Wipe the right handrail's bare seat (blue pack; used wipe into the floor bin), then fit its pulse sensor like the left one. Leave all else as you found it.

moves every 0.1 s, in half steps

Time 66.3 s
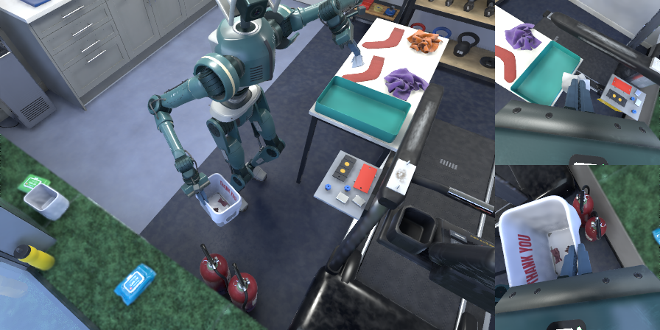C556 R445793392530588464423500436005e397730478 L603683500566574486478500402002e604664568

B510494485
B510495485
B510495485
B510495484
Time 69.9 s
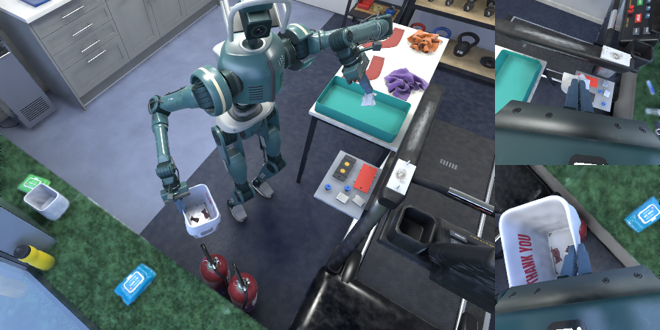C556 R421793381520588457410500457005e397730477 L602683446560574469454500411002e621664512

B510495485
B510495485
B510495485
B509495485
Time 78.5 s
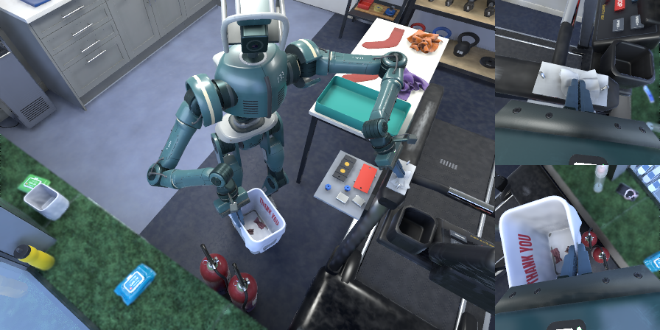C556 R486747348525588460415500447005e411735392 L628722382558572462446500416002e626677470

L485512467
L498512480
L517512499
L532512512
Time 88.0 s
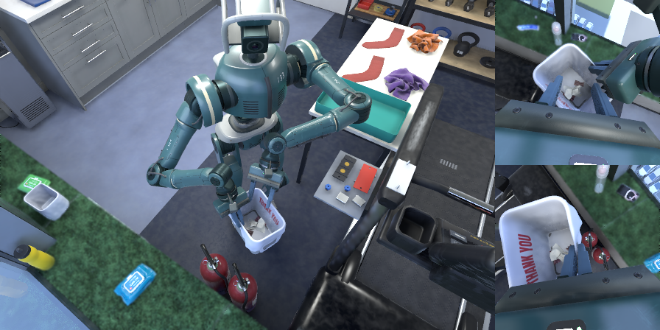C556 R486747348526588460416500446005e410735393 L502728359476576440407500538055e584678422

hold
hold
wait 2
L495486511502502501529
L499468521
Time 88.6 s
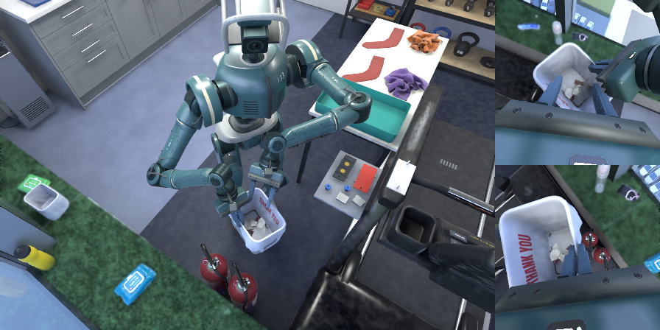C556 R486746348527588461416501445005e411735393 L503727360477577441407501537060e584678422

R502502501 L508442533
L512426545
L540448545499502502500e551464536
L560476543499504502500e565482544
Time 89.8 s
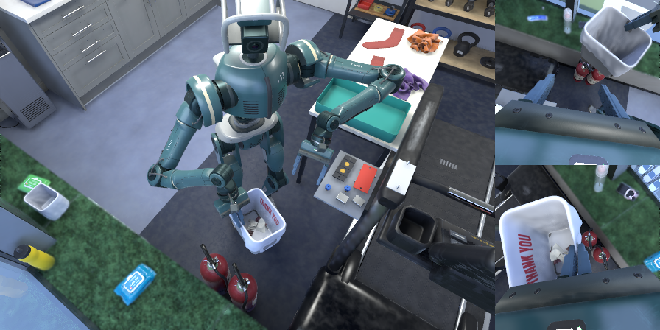C556 R487747348525588460416500446005e411735392 L548730386470576442411500546084e622681460

L596544539500504500500
L596544539500504500500e529516606
L594542538500506500500
L596542539500506500500
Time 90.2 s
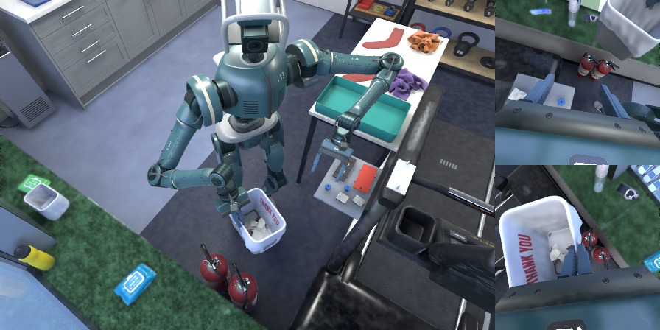C556 R487747348525588460416500446005e411735392 L568740394467575443413500550084e629685483

L596542542
L595540544501502498500
L592536544
L594536545503502499500
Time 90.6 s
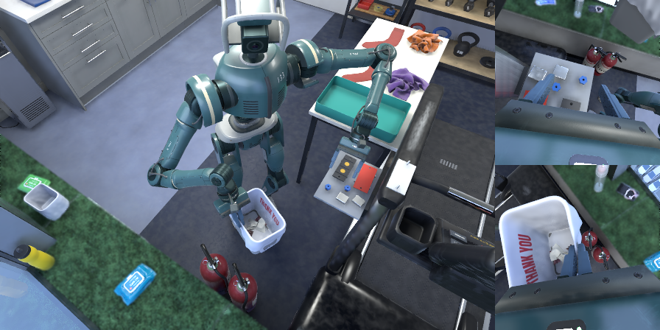C556 R486747348525588460416500446005e411735392 L589748403467575443414500550084e629688502

L596536546
L593536547500502500500
L591534546
L583530541
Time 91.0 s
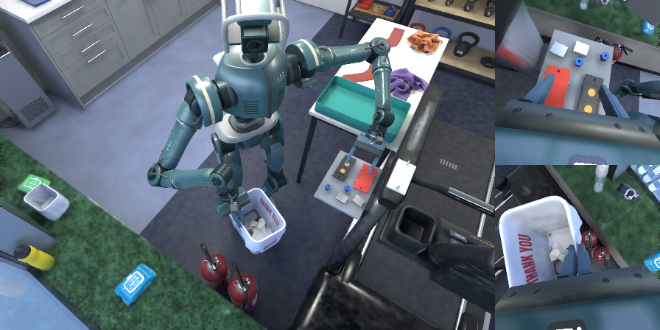C556 R487747348525588460416500446005e411735392 L609755413466575443414500551084e626690514

L565524532
L541516520
L522508511
hold
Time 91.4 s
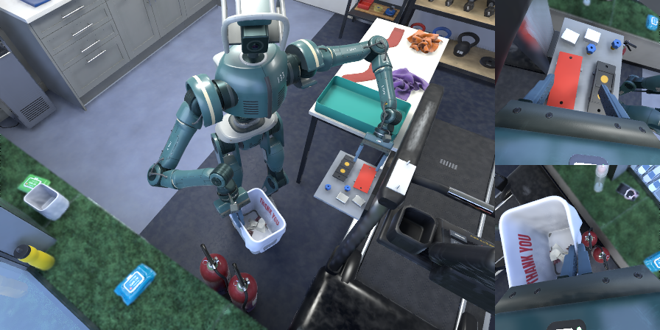C556 R487747348525588460416500446005e411735392 L617758417466575443414500551084e625690517

hold
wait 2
L499510490500500500513
L498522480
L496534472
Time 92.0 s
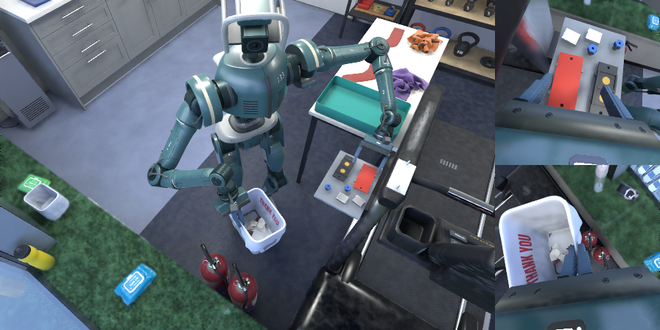C556 R486747348525588460416500446005e411735392 L616759415467575443414500551093e626691514

L495538469e512506458
L496536476
L498530487
L499526497
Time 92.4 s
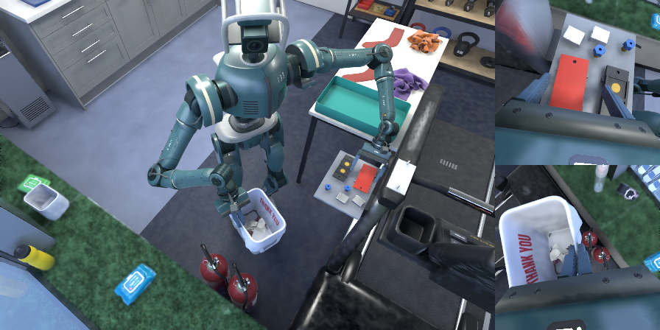C556 R487747348525588460416500446005e411735392 L616767409466575443414500551097e628692507

L500518500
L501520503
hold
hold
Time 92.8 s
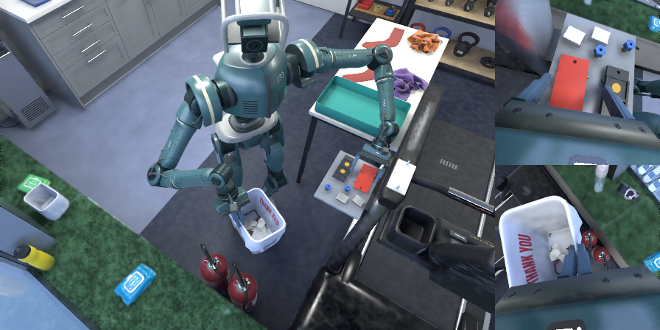C556 R486747348525588460416500446005e411735392 L616768409465574443414498551097e628693506

L501510503
L501502503501500494485
L502496501
L507492497
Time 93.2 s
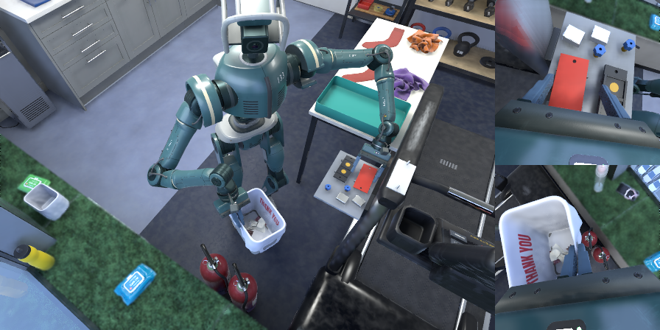C556 R486747348525588460416500446005e411735392 L616767409466576444414498551082e628693506

R500498500 L508492495
L508496495498500499500
L507506497
L503516499
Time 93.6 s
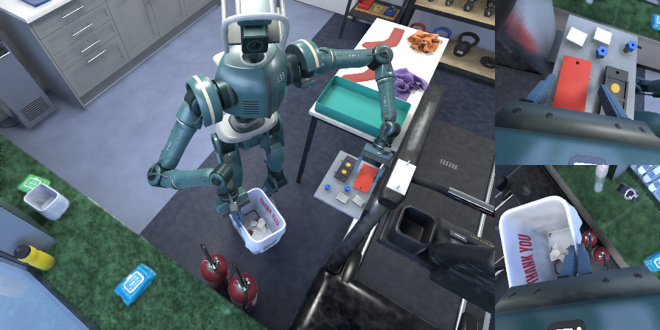C556 R486747348525588460416500446005e411735392 L617767408466575444414500551082e628693506

L500518500
L500514500
hold
hold
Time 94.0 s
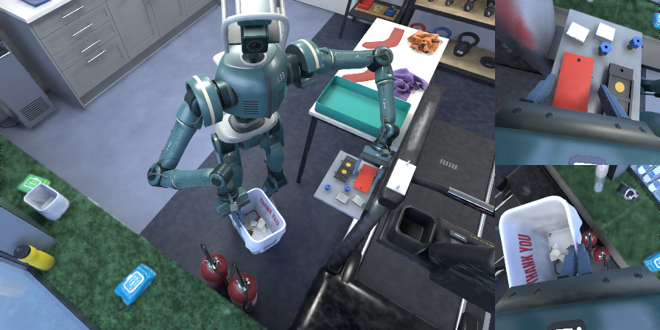C556 R486747348525588460416500446005e411735392 L617770408466575444414500551082e628693505

hold
L500502500
hold
L500504500
L500504500500500500495
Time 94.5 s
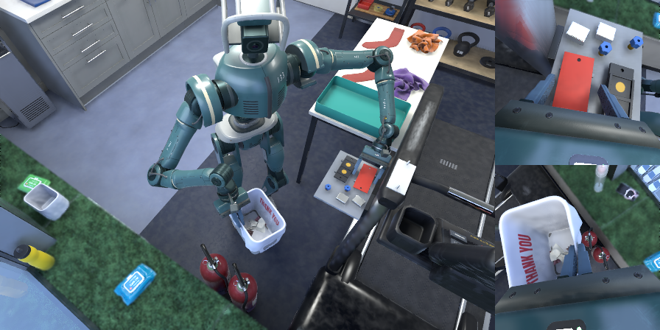C556 R486747348525588460416500446005e411735392 L617770408466575444414500551082e628694505

hold
L500500500500500500495
hold
L500500500500500500495
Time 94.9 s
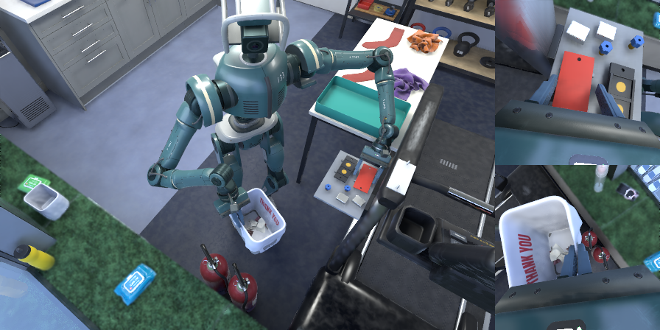C556 R486747348525588460416500446005e411735392 L617771408466575444414500551073e628694505

hold
L500500500500500500495
hold
L499500502500500500495
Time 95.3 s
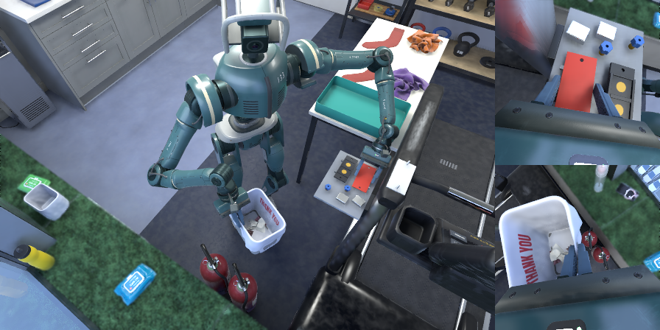C556 R486747348525588460416500446005e411735392 L617771408467575444414500551063e628694505

hold
L500498500
L500492500
L500480500500500500495
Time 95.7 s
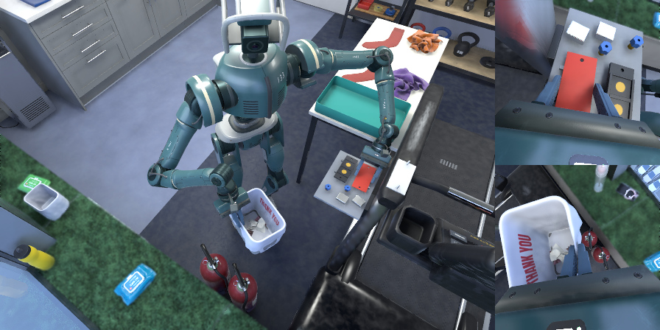C556 R486747348525588460416500446005e411735392 L617770408466575444414500551061e628694505

L496460502500500500504
L493440503
L489420503
L486408503
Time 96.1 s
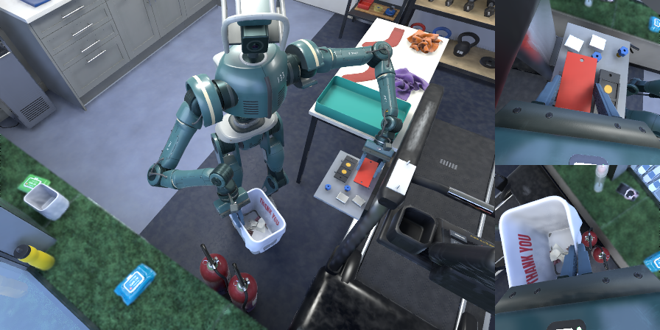C556 R486747348525588460416500446005e411735392 L616758409466575444414500551061e627690510

L488400500500502500500
L492396498
L497396493500504500500
L501400491500504500500
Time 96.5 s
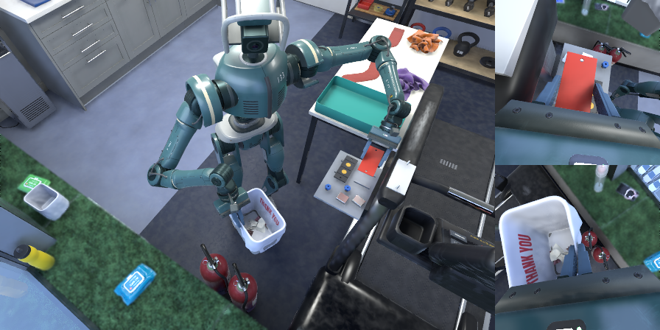C556 R486747348525588460416500446005e411735392 L614736409466576444415500552061e626687514

Re500500500 L515406483e504480481
L531414472500502500500
L550430460
L563450454
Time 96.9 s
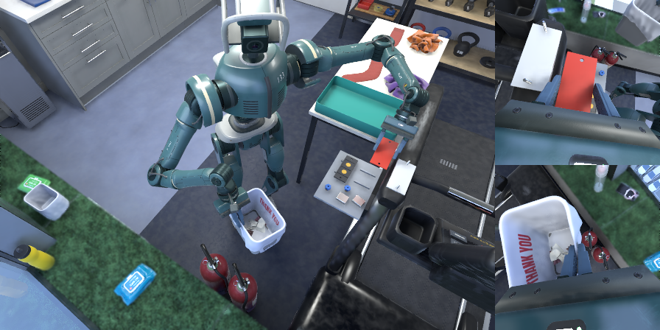C556 R486747348525588460416500446005e411735392 L620718404464576445416500554061e628683507

L571470452
L573486453
L558496463
L539500474
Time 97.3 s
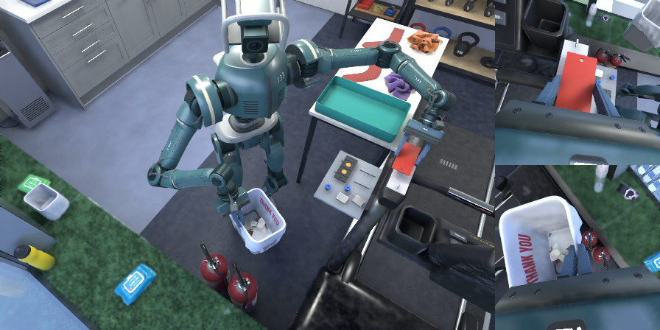C556 R487747348525588460416500446005e411735392 L634714394464575445416500554061e629681495

L518502490
hold
L500500500
hold
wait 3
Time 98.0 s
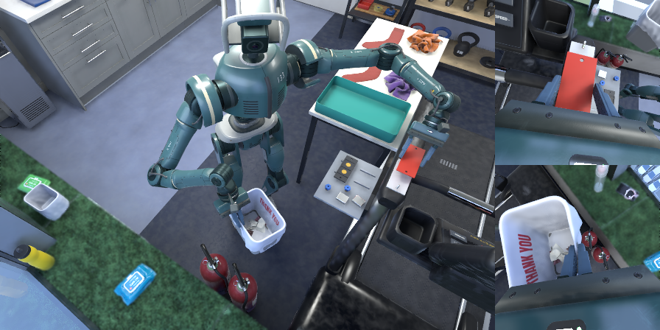C556 R486747348525588460416500446005e411735392 L636714393465575445416500554061e629681493

L493500489
L484500476503500499500
L476500462e498484464
L471500455503500499500e497486458
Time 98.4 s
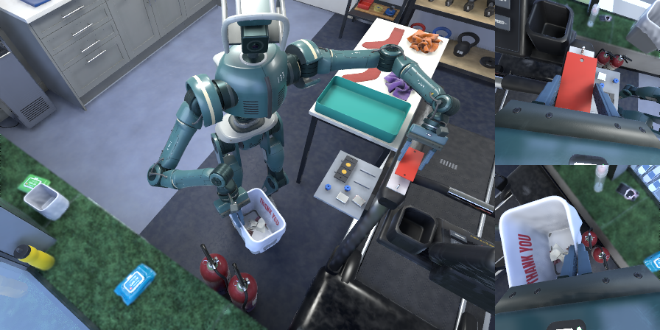C556 R486747348525588460416500446005e411735392 L633714388464576446416499554061e629680488

L473502460501500498500
L480508471
L490512485
L496514495
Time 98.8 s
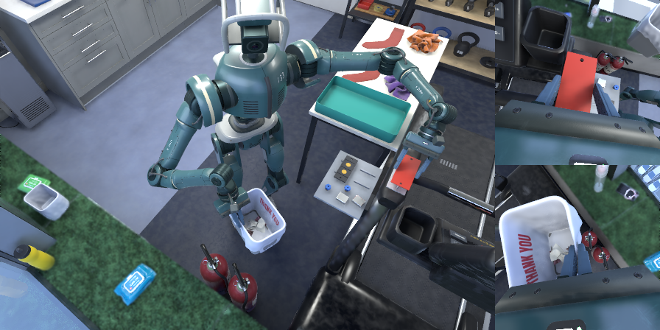C556 R486747348525588460416500446005e411735392 L629715382465577446416500554061e629680483

L500512500
L499510502
L500506500
hold
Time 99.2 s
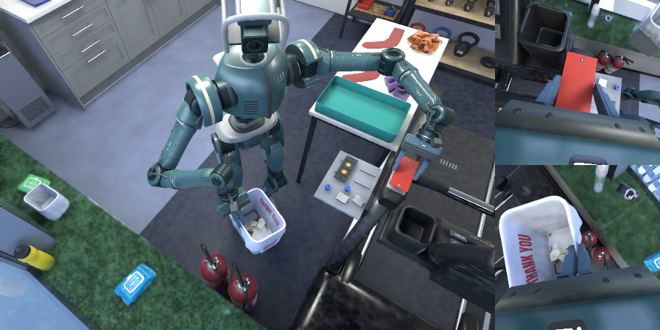C556 R486747348525588460416500446005e411735392 L629718382465577446416500554061e629680483

hold
hold
L500502500
L499506502499502502500
L499512502496502502500
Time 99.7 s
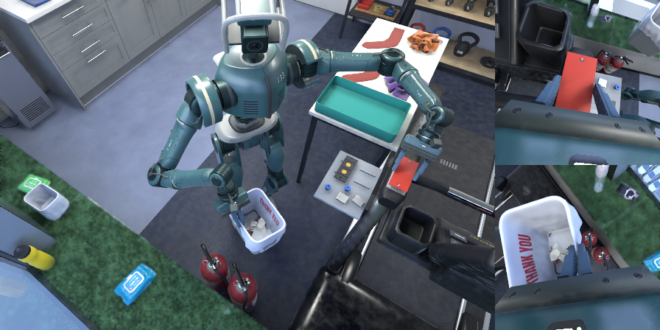C556 R486747348525588460416500446005e411735392 L629718382464576446416499555061e629681483

L500514500496500502500
L499516502
L499514502
L500510500
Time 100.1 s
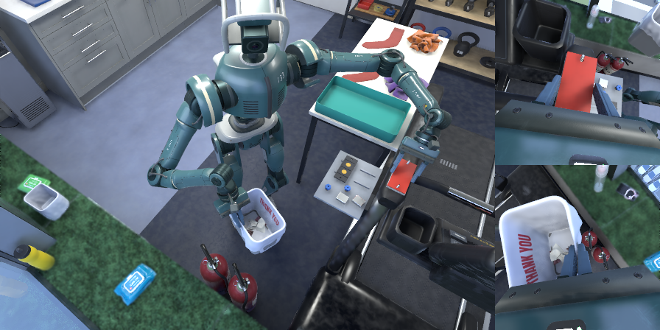C556 R486747348525588460416500446005e411735392 L628721382464575445416499554061e629682484

L500504500500500500515
hold
hold
hold
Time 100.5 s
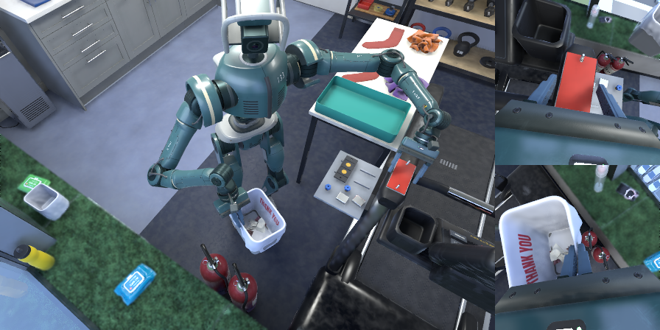C556 R487747348525588460416500446005e411735392 L629722382464575445416499554076e629683484

hold
hold
hold
L500486500
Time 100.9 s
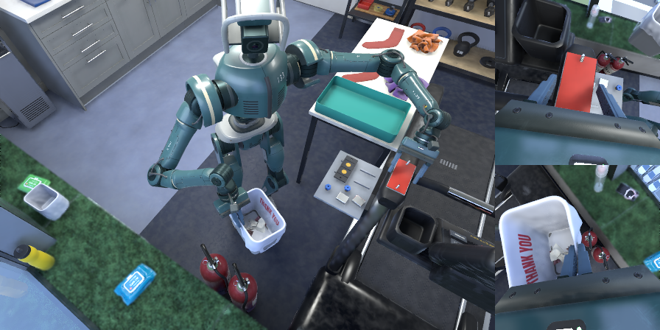C556 R486747348525588460416500446005e411735392 L628722382464575445416499554076e629683484

L499474502
L488462512
L474460527
L456470546
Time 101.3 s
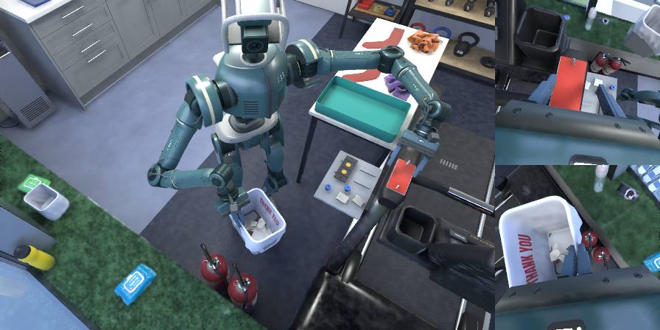C556 R486747348525588460416500446005e411735392 L625714385464575445416499554076e629680487

L439488561
L430506570
L428518569
L426526568
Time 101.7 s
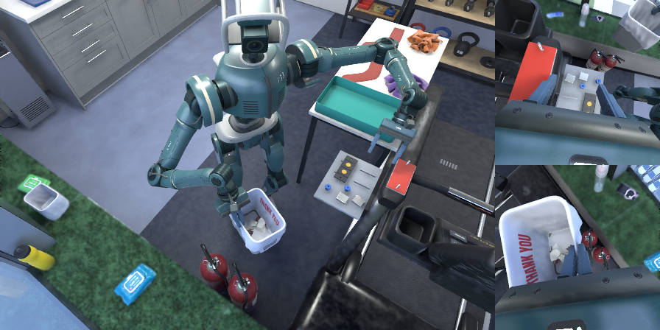C556 R486747348525588460416500446005e411735392 L610716400464575445416500554076e629682502

L426532568
L432538566
L442544561499502502497
L464558551
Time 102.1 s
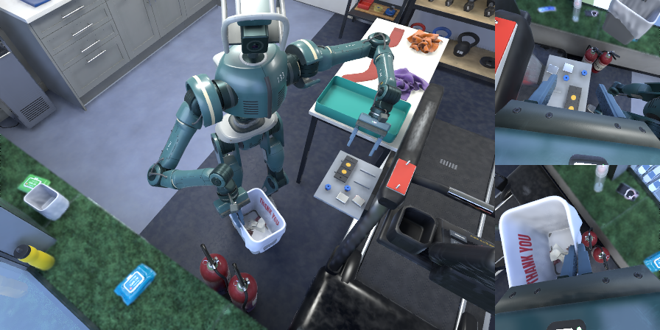C556 R486747348525588460416500446005e411735392 L597725413464575445416500555073e626686516

L486576546499504502500
L507588539499504502500
L516594535499504502500
L518594532499504502500
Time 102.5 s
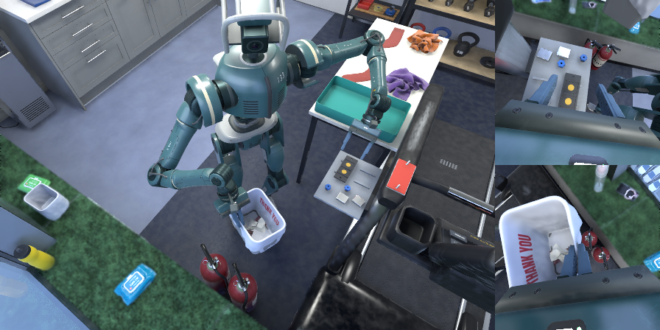C556 R486747348525588460416500446005e411735392 L598744421462574445418499557073e623688524

L517584529
L514564523500502500500
L510544515
L505522508500502500500
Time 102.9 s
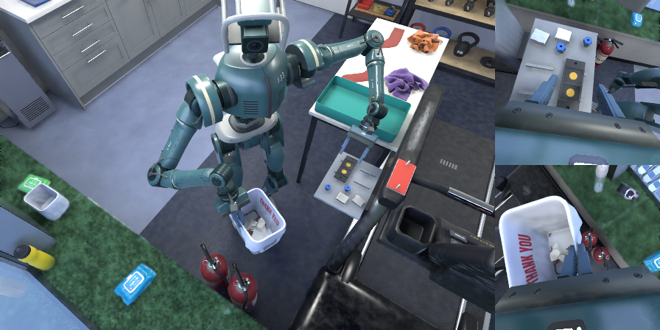C556 R486747348525588460416500446005e411735392 L601756425461574445418499558073e622689525

hold
hold
hold
hold
L497510493500500500497
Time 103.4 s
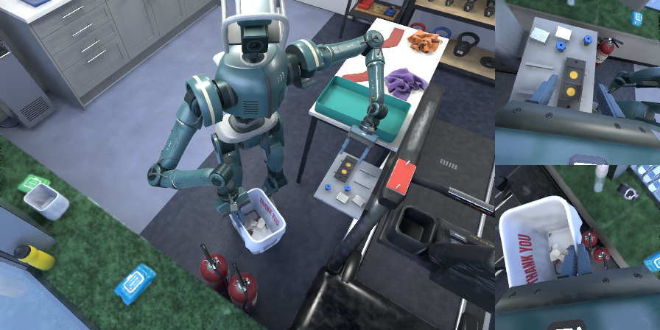C556 R486747348525588460416500446005e411735392 L601756425461574445419500558073e622689525

L497524486500498500500
L497538482
L495544481500498500500
L496540484
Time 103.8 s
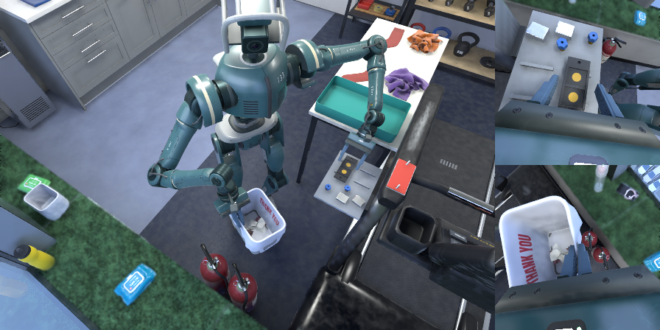C556 R486747348525588460416500446005e411735392 L600765421461574445418499557070e625690519

L496532491
L499524497
L500516500
hold
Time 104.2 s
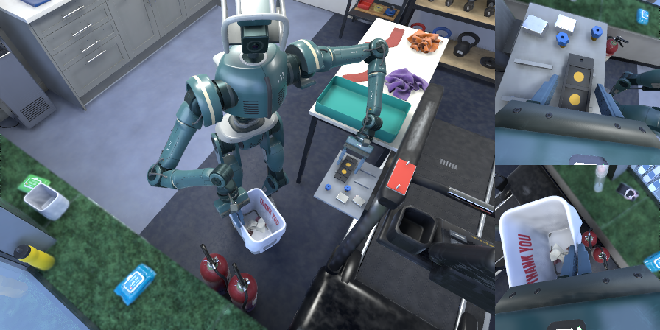C556 R486747348525588460416500446005e411735392 L600769420461574445418499557070e626692516

hold
L500500500
hold
L500500500500498500495
hold
L500500500500500500495
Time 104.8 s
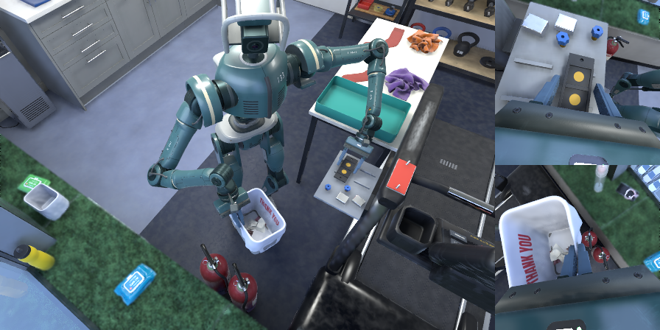C556 R486747348525588460416500446005e411735392 L600769420462574444417499556065e626692516

L500500500
L500500500500500500495
hold
L500500500500500500495
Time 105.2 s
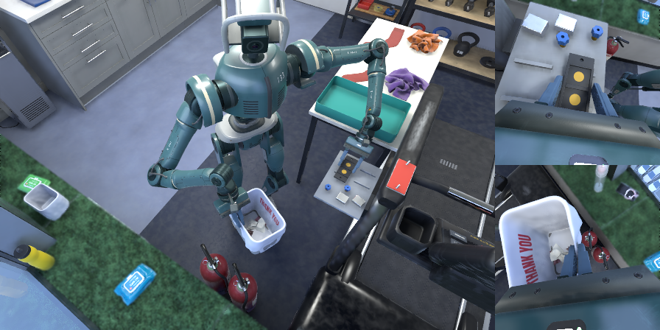C556 R486747348525588460416500446005e411735392 L600769420462574445417499556056e626692516

hold
L500500500500500500495
hold
L500498500500500500495
L500490500500500500504
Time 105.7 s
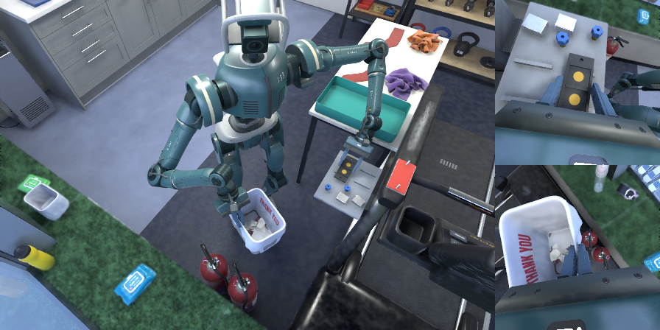C556 R486747348525588460416500446005e411735392 L600769420462574445417499556054e626692516

L500478500
L497458501
L498436499
L500414496
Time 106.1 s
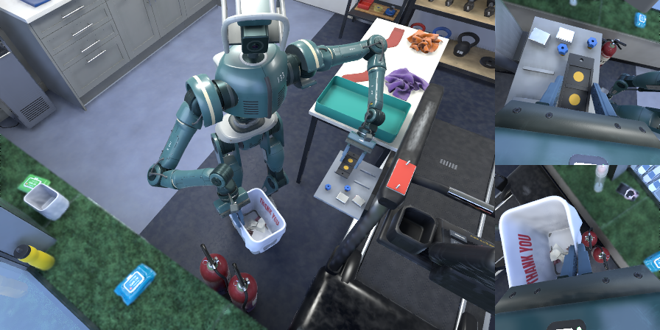C556 R486747348525588460416500446005e411735392 L600758420462574445417499556054e625690519

L499402495
L499396495500498500500
L500394493
L505396489500498500500
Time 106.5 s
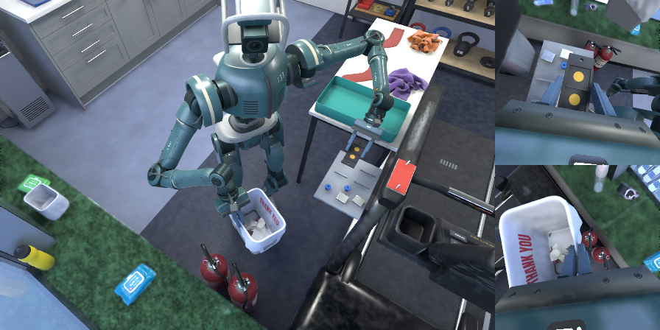C556 R486747348525588460416500446005e411735392 L599736419462574444417500556054e623688524

L512406484500498500500
L532422475
L551436463
L568450453
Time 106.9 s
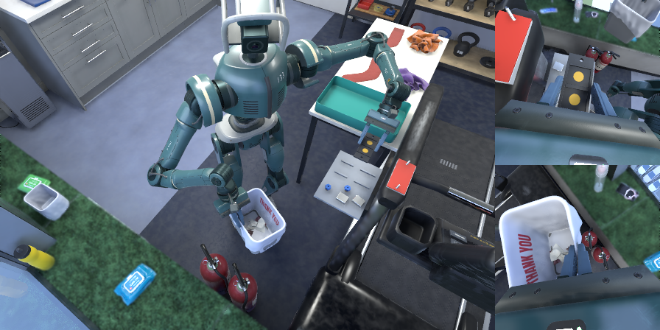C556 R486747348525588460416500446005e411735392 L607720413462574444417499555054e624686519

Re500500500 L580456445e520486440
L584464443500498500500
L584472443
L581484444
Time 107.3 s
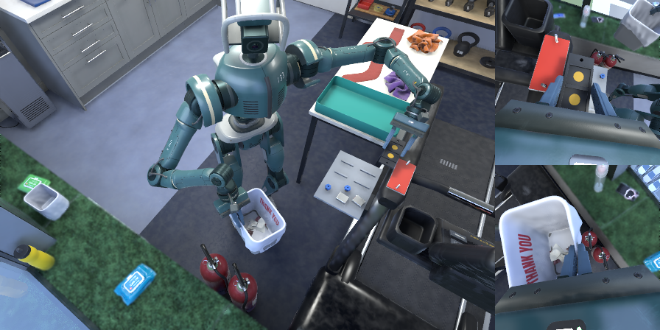C556 R486747348525588460416500446005e411735392 L625713401462574444417499555054e628684506

L576494448
L561500462
L540502477
L521502489
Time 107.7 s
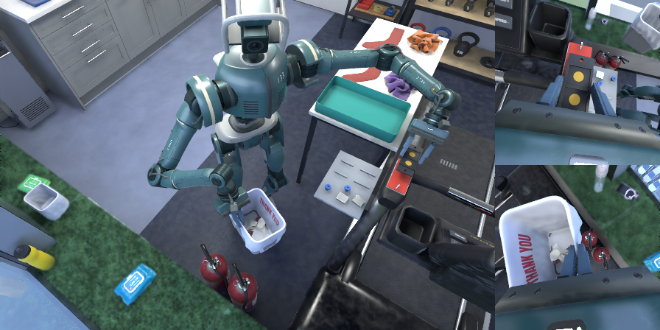C556 R487747348525588460416500446005e411735392 L636712394462573444416499555054e629683494

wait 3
L500500500
hold
hold
L493500489
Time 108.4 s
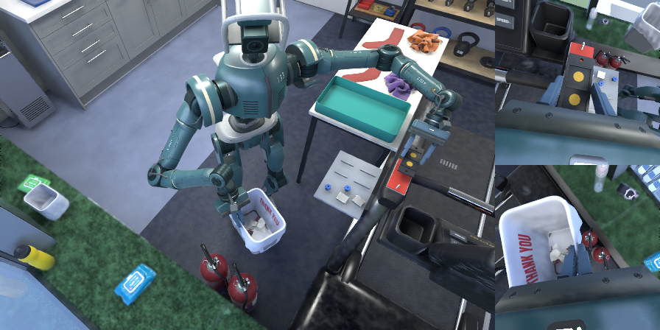C556 R486747348525588460416500446005e411735392 L636712393463574443416500555054e629683493

L484500476
L474502461
L470504454502500501500
L471506459e497490466
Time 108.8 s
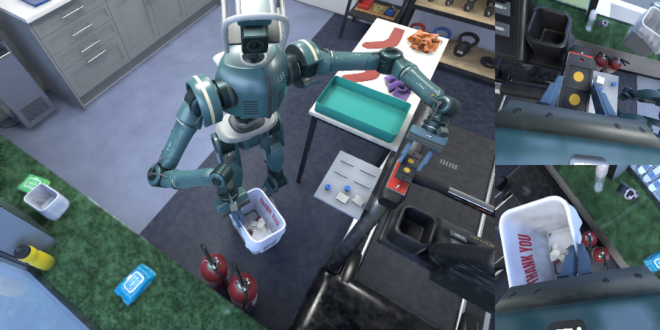C556 R486747348525588460416500446005e411735392 L632713386462574444416499555054e629683487

L480510471499500502500
L489512484
L496514495
L500512500
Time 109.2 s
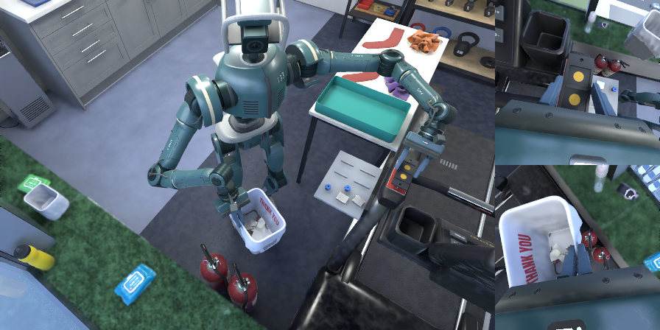C556 R486747348525588460416500446005e411735392 L629715382462573444416499555054e629682484

L500514500
hold
L498500499
L498500499
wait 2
